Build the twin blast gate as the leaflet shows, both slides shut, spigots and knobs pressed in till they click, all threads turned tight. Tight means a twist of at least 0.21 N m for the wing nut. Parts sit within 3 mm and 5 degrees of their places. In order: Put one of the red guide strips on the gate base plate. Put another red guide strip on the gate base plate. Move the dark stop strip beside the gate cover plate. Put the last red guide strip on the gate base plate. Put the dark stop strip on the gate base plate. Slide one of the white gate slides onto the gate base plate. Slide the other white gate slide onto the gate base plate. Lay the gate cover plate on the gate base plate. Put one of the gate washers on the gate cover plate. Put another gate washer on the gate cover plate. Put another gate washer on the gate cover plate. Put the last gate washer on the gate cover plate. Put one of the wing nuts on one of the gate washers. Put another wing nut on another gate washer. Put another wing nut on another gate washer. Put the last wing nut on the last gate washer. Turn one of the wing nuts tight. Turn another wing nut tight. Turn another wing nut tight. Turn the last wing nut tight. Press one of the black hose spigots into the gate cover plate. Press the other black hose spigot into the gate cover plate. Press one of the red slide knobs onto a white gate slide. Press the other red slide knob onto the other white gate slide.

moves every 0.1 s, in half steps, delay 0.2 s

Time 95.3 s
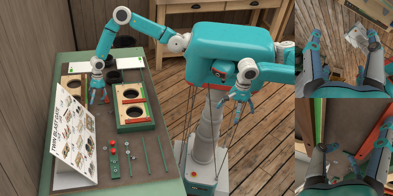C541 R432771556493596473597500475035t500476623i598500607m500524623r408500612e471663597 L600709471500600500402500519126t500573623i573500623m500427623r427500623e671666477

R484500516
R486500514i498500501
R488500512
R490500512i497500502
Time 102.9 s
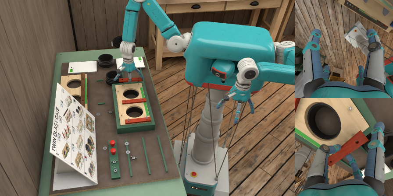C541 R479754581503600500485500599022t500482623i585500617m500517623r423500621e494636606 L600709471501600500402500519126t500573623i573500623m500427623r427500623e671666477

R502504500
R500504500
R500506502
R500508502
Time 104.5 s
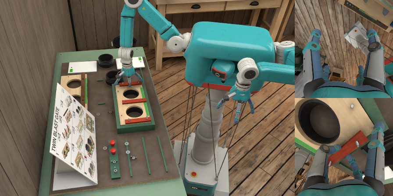C541 R478762581506600502486499599022t500482623i585500617m500517623r423500621e486641603 L600709471501600500402500519126t500573623i573500623m500427623r427500623e671666477

R500502502
R500498502
hold
hold
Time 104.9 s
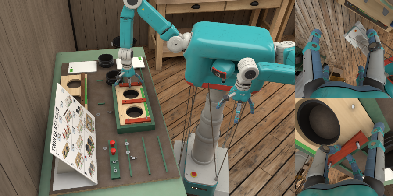C541 R478763580506600501486499599021t500482623i585500617m500517623r423500621e485642602 L600709471500600500402500519126t500573623i573500623m500427623r427500623e671666477

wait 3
R500498502t500504499m500494498
Rt500501500m500499500
R500496502t500499500m500501500
Rt500497500m500502500
Rt500496499m500503499
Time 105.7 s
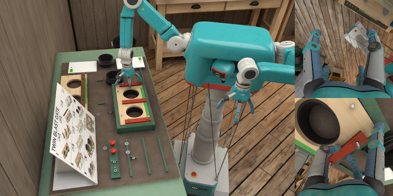C541 R478763581506600502486499599023t500481624i585500617m500518624r423500621e485642602 L600709471501600500402500519126t500573623i573500623m500427623r427500623e671666477

Rt500495499i502500498m500506499r495500498
Ri505500496r489500494
Rt500498500i504500497m500504500r487500492
Ri510500492r489500493
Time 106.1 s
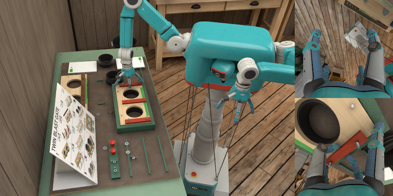C541 R478763581506600502486499599032t500477623i585500617m500521623r420500620e486642603 L600709471501600500402500519126t500573623i573500623m500427623r427500623e671666477

Rr491500493
Rr493500495
Ri506500495
Ri503500497
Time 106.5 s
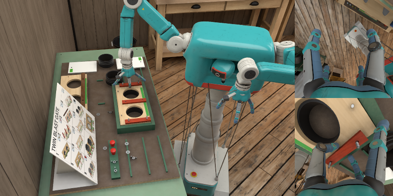C541 R478763581506600502486499599035t500475623i591500613m500524623r408500612e485642603 L600709471501600500402500519126t500573623i573500623m500427623r427500623e671666477

R498488500i503500497r499500499
R494468500500504500500i502500498r498500498
R476456502500516500500
R446456503498536502500
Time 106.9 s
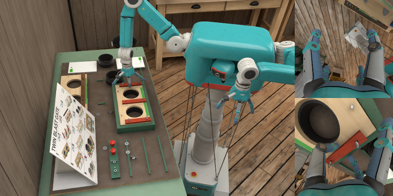C541 R478762581506600502486499599035t500475623i595500610m500524623r406500610e486642603 L600709471501600500402501519126t500573623i573500623m500427623r427500623e671666477

R416466503498554502500
R398476500500564502500
R390486500500570502500
R386492500502574504500
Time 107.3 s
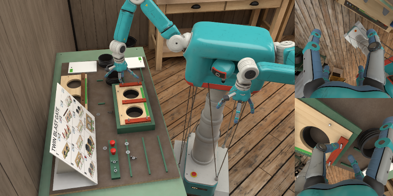C541 R465753581505600499516500599035t500475623i596500609m500524623r405500610e491639608 L600709471500600500402500519126t500573623i573500623m500427623r427500623e671666477

R388496502502572504500
R388500502502572504500
R390504500502570504500
R392508500502570504500
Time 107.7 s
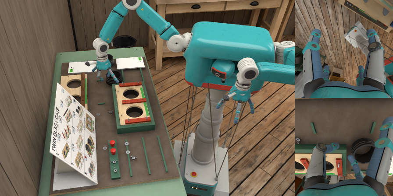C541 R440752581503600497565500576035t500475623i596500609m500524623r406500610e484646605 L600709471500600500402500519126t500573623i573500623m500427623r427500623e671666477

R398512502504564504500
R412516501504556502500
R430522501502544502500
R450528501502532502500
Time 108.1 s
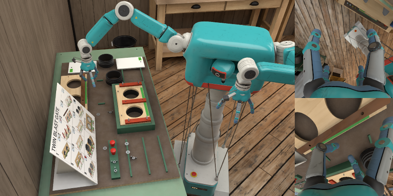C541 R418754580500600498593500536035t500475623i596500609m500524623r406500610e474657599 L600709471500600500402500519126t500573623i573500623m500427623r427500623e671666477

R468528502502520502500
R484524500500510502500
R496516500
hold
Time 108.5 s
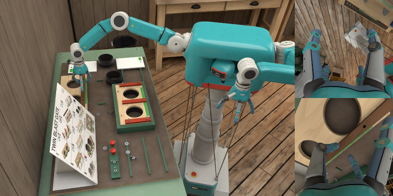C541 R408760580500600499599500516035t500475623i596500609m500524623r406500610e468669594 L600709471500600500402500519126t500573623i573500623m500427623r427500623e671666477

hold
R500498502
hold
R500502502
R502508500
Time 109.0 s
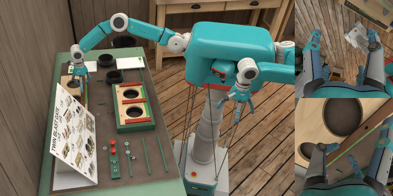C541 R408762580499600499599501515035t500475623i596500609m500524623r406500610e468671594 L600709471501600500402500519126t500573623i573500623m500427623r427500623e671666477

R502514500
R500518500
R500518502
R502518502
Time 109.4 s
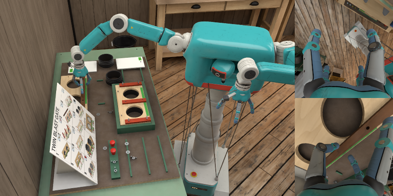C541 R408765580499600499599501515035t500475623i596500609m500524623r406500610e467672594 L600709471501600500402500519126t500573623i573500623m500427623r427500623e671666477

R500514502
R500510500
R500506500
hold
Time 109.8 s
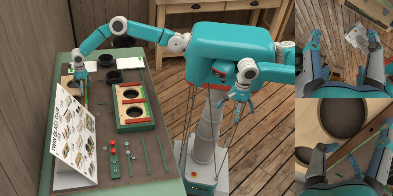C541 R408769580499600499599501515035t500475623i596500609m500524623r406500610e467674593 L600709471501600500402500519126t500573623i573500623m500427623r427500623e671666477

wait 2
Rt500504500m500496500
hold
Rt500504500m500501500
Rt500504500m500501500
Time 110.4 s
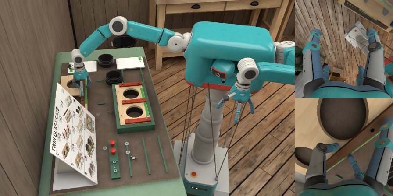C541 R408769580499600499599501515033t500477623i596500609m500524623r406500610e466675593 L600709471500600500402500519126t500573623i573500623m500427623r427500623e671666477

Rt500502500
R502500502t500505498i499500501m500490497r499500499
Ri497500503r501500500
Rt500504498i495500504m500489496r501500501
